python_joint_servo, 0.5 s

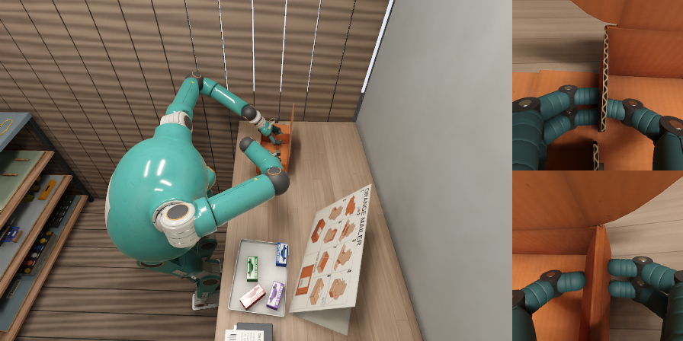R joints 115 10 -91 91 -128 87 37, 484 147 32, 65 -3 -76, -21 -97 -15, 19, tips 0 -20 126, 12 16 127, -12 17 127. L joints 42 93 -42 116 -128 29 -49, 540 350 15, 67 -23 -71, -32 -95 0, 0, tips 0 10 129, 12 -4 130, -12 -5 129. Torso joints 420. Base. Camera 203 -694 1030, 12 65 -75, 98 -20 -1
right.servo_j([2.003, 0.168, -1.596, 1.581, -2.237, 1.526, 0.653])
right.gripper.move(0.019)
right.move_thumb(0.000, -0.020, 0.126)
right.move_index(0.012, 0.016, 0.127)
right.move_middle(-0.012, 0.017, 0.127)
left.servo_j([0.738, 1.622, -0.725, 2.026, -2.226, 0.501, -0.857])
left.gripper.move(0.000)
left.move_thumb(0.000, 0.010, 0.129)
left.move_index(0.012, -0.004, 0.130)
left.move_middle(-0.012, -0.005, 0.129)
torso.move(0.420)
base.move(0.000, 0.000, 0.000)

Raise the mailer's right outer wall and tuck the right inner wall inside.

right.servo_j([2.017, -0.010, -1.682, 1.377, -2.211, 1.691, 0.673])
right.gripper.move(0.000)
right.move_thumb(0.000, -0.006, 0.123)
right.move_index(0.012, 0.002, 0.124)
right.move_middle(-0.012, 0.003, 0.125)
left.servo_j([0.674, 1.582, -0.700, 2.001, -2.351, 0.441, -0.785])
left.move_thumb(0.000, -0.006, 0.117)
left.move_index(0.012, 0.009, 0.121)
left.move_middle(-0.012, 0.008, 0.121)
torso.move(0.419)
